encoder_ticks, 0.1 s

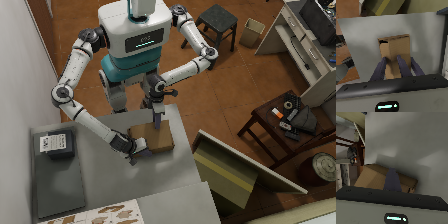R joints 87 45 -104 77 -59 51 -149, 575 -172 887, 15 54 -83, -18 -81 -56, 0. L joints 91 2 -88 88 -105 87 -17, 468 -83 968, 27 -6 -96, 93 -23 28, 39. Torso joints 379. Base. Camera 947 -442 2144, -38 33 -87, 48 87 12
3037,2560,862,2924,1376,2627,352,0,3080,2068,1043,3051,857,3040,1853,39,379,0,0,2048

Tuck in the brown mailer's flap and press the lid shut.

3036,2559,862,2923,1378,2630,351,0,3074,2087,1015,3138,757,3018,1932,35,378,0,0,2048
